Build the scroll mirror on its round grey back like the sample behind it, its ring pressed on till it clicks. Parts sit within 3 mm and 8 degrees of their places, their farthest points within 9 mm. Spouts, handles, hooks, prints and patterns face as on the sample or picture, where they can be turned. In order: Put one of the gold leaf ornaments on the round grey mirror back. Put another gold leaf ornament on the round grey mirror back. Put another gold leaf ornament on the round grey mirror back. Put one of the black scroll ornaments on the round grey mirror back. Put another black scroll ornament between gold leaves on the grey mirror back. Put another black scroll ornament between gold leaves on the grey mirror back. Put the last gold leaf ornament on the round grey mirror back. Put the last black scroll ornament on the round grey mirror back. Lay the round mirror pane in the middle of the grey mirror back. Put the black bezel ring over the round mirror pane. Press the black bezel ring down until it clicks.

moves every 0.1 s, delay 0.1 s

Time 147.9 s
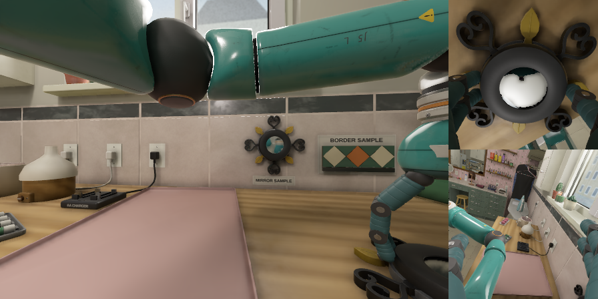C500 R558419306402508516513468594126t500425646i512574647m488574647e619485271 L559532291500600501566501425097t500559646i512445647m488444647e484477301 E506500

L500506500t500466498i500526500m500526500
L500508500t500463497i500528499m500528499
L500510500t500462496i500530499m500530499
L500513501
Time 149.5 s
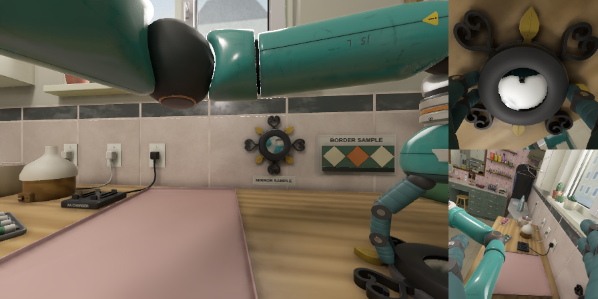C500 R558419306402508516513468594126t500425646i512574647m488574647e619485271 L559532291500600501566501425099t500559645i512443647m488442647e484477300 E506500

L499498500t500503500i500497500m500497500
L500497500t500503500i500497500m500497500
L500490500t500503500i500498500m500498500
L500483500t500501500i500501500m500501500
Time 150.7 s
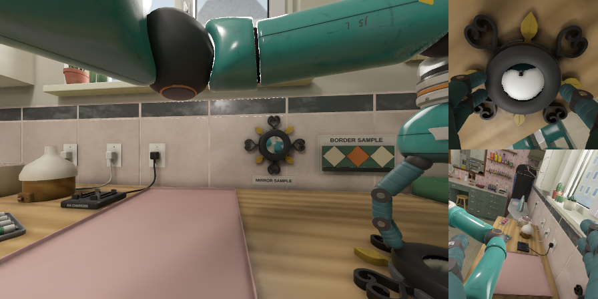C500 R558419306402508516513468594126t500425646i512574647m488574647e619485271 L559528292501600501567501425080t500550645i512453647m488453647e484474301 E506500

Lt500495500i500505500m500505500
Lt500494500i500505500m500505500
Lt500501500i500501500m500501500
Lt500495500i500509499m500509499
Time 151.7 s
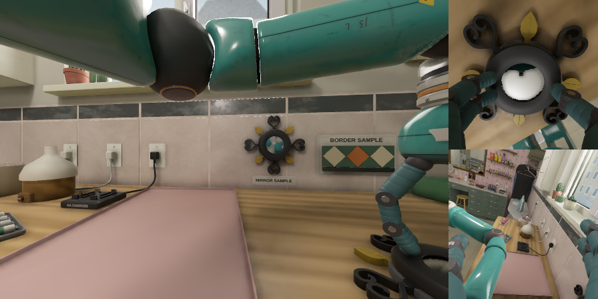C500 R558419306402508516513468594126t500425646i512574647m488574647e619485271 L559528292501600501567501425062t500541645i512462647m488462647e485474301 E506500

hold
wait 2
L500503500
L500506500
L500508500
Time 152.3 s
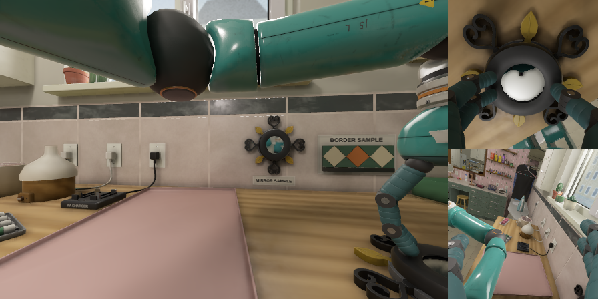C500 R558419306402508516513468594126t500425646i512574647m488574647e619485271 L559529292500600502567501425062t500541645i512461646m488461646e485475300 E506500

L500511500
L500513500
L500515500
L500516500
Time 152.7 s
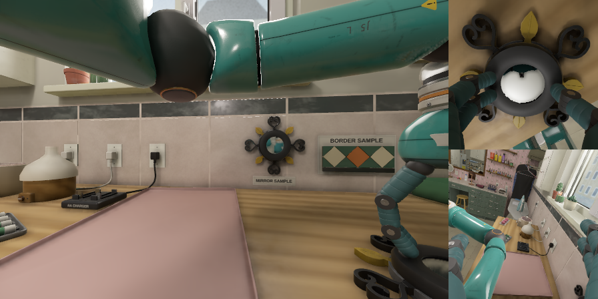C500 R558420306402508516512468594126t500425646i512574647m488574647e619485271 L559529292500600502566501425063t500541645i512461646m488461645e485475301 E506500

L500516501t500499501m500499502
L500516501i500499502
L500517501m500499503
Lt500499501
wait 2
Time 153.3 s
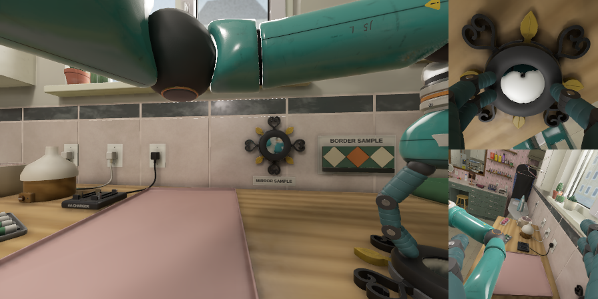C500 R558419306402508516512468594126t500425646i512574647m488574647e619485271 L560529292500600503566502425062t500540646i512461646m488461646e486475300 E506500

hold
hold
L500517501
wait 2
L499507501
L499497501
L499489501i500499501m500499502
L499483501
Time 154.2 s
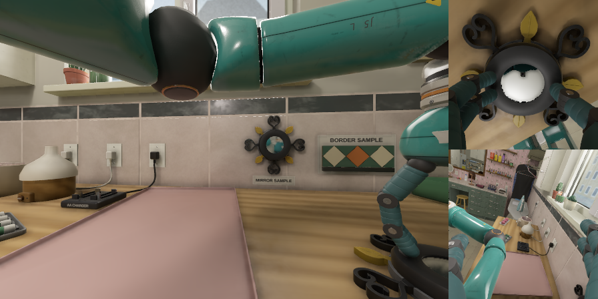C500 R558419306402508516513468594126t500425646i512574647m488574647e619485271 L559527292499600502566502425063t500540646i512460647m488460648e485473300 E506500

L500488500t500500499i500501499m500501499
Lm500501498
hold
Lt500501500
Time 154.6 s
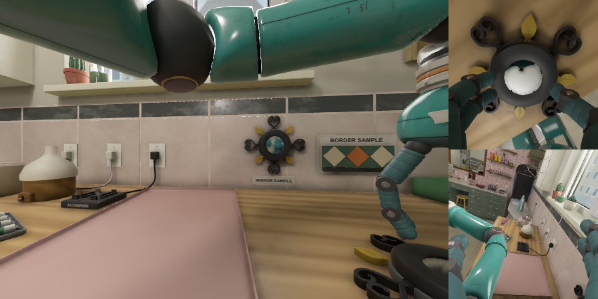C500 R558419306402508516513468594126t500425646i512574647m488574647e619485271 L559524292500600501567501425061t500540645i512461647m488461647e485472300 E506500

L500499500t500504500i500496500m500496500
L500493500t500513500i500488500m500488500
L500485500501500499500t500520500i500480500m500480500
L499479500504500493500t500526500i500475500m500476500
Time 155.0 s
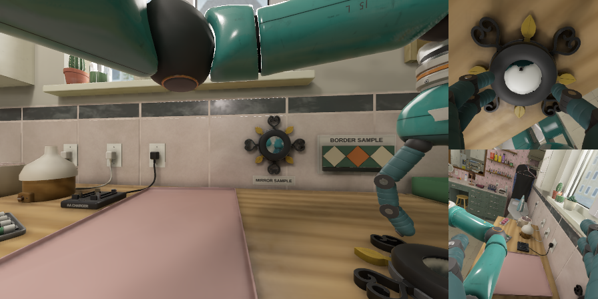C500 R558419306402508516513468594126t500425646i512574647m488574647e619485271 L559521292501600501567501425077t500548646i512454647m488454647e484470300 E506500

L498475501508500486500t500521500i500479500m500476499
L498472505509500484500t500513500i500486499m500484499
L499470508508500485500t500506500i500492499
L500475509506500488500t500504500
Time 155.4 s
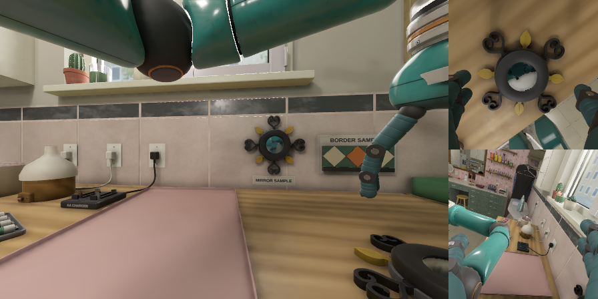C500 R558419306402508516513468594126t500425646i512574647m488574647e619485271 L559510293520597512566496425126t500572646i512429647m488427646e475465305 E506500

L500483509504500492500
L500492506502500496500
L500498502
hold
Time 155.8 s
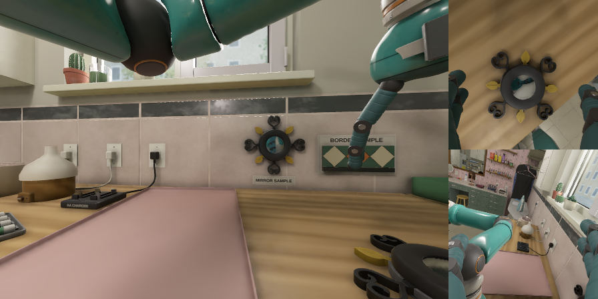C500 R558419306402508516513468594126t500425646i512574647m488574647e619485271 L559503296530594517565493424126t500576646i512426646m488426646e471463307 E506500

hold
hold
hold
hold
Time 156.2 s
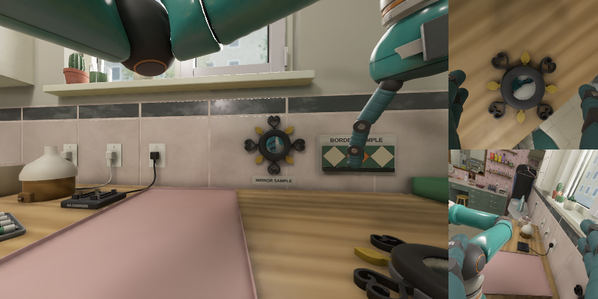C500 R558419306402508516513468594126t500425646i512574647m488574647e619485271 L559503296530594517565493424126t500576646i512426646m488426646e471463307 E506500

hold
hold
hold
hold
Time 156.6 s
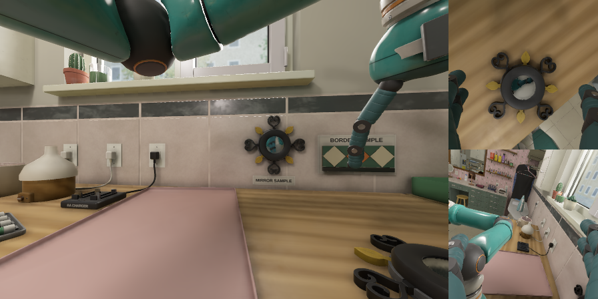C500 R558419306402508516513468594126t500425646i512574647m488574647e619485271 L559503296530594517565493424126t500576646i512426646m488426646e471463307 E506500

done
